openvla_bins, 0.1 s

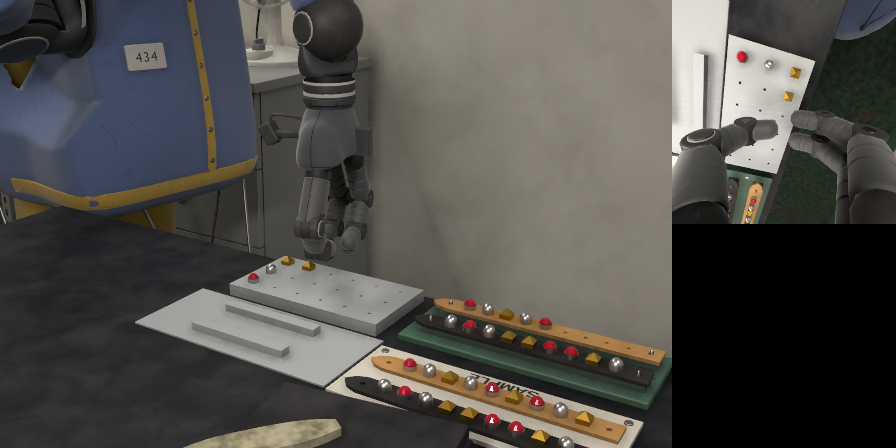R -5 33 992, 1 95 31, 37 -30 88, 13, tips 0 -19 159, 15 17 160, -15 17 160. Base. Camera 396, 0 -95 -32

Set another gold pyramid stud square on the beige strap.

123 129 131 127 127 128 22 128 128 128 128 128 128 128 128 128 128 128 128
